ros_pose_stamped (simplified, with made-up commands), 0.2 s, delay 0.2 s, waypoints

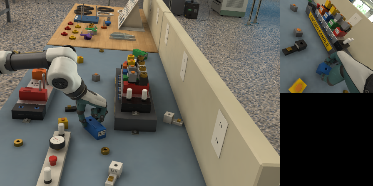R 495 -627 27, 0 0 -100, 97 24 0, 26, tips 15 26 124, 24 67 125, 7 67 125, -10 40 60, -21 39 55. Base. Camera 241 -1452 564, 41 80 -44, 91 -41 10
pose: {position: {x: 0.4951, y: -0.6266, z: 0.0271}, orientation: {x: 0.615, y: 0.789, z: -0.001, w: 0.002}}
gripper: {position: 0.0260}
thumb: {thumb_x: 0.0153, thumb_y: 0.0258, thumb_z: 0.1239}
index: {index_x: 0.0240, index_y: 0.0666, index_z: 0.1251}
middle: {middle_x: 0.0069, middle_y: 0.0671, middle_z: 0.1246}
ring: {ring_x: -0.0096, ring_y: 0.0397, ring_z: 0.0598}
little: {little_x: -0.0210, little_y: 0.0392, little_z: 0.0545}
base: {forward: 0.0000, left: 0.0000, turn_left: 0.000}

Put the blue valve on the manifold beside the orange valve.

pose: {position: {x: 0.4977, y: -0.6196, z: 0.0538}, orientation: {x: 0.611, y: 0.791, z: -0.001, w: -0.001}}
gripper: {position: 0.0117}
thumb: {thumb_x: 0.0183, thumb_y: 0.0548, thumb_z: 0.1131}
index: {index_x: 0.0218, index_y: 0.0506, index_z: 0.1201}
middle: {middle_x: 0.0061, middle_y: 0.0535, middle_z: 0.1191}
ring: {ring_x: -0.0096, ring_y: 0.0407, ring_z: 0.0568}
little: {little_x: -0.0210, little_y: 0.0402, little_z: 0.0525}
